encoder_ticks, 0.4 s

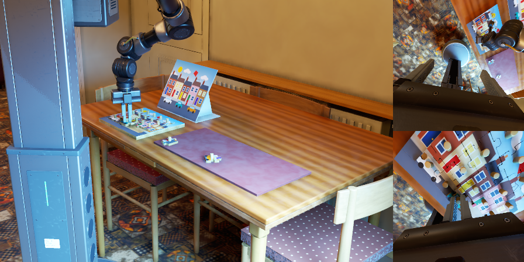R joints 55 18 -105 87 -62 -32 -45, 388 -135 814, 0 0 -100, 34 -94 0, 10. L joints 122 2 -94 132 -66 21 -137, 316 28 1257, 0 0 -100, 0 -100 0, 110. Torso joints 931. Base. Camera -1392 -494 1420, 94 4 -34, 5 -100 1
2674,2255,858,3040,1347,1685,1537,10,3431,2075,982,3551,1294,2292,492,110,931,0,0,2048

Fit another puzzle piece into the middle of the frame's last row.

2667,2252,854,3022,1363,1686,1520,0,3431,2076,982,3550,1294,2292,491,110,931,0,0,2048
